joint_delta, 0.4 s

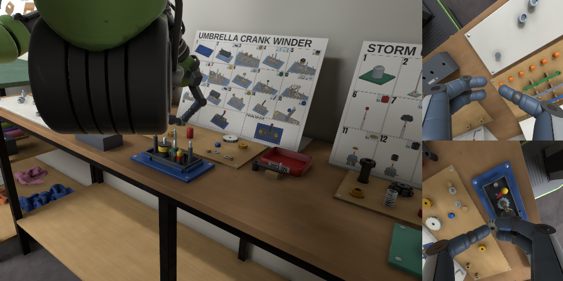R joints -40 0 106 -35 -85 -122, 437 0 92, 1 0 -100, -94 35 0, 7, tips 0 -13 130, 12 12 131, -12 12 131. L joints 17 -4 113 -22 -76 -146, 459 377 109, 0 0 -100, 62 79 0, 17, tips 0 18 129, 12 -17 131, -12 -17 131. Torso joints 640. Base. Camera -50 -405 302, 78 51 -37, 56 -83 5

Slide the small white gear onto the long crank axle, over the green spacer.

R476474549495464504493t500502498i500498499m500497499 L500500499500500500499t500499500i500500500m500500500 B500500500
